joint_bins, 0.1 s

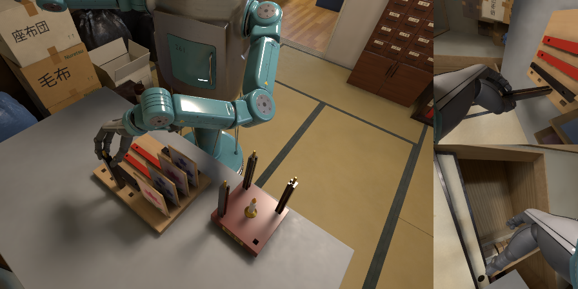R joints 96 57 -42 131 33 -104 113, 525 -292 480, 85 26 -45, 44 -83 36, 96, tips 15 -12 123, 21 106 124, 4 106 125. L joints 72 19 -48 80 72 -65 -72, 634 25 160, 60 -14 -79, 22 98 0, 23, tips 15 -28 124, 24 -66 125, 6 -66 125. Torso joints 264. Base. Camera 868 434 690, -59 -26 -77, -43 90 3

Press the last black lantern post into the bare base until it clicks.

128 128 128 128 128 128 128 255 128 128 128 128 128 128 128 128 128 128 128 128 128 128 128 128 45 128 127 128 128 130 127 128 130 127 128 128 128 128
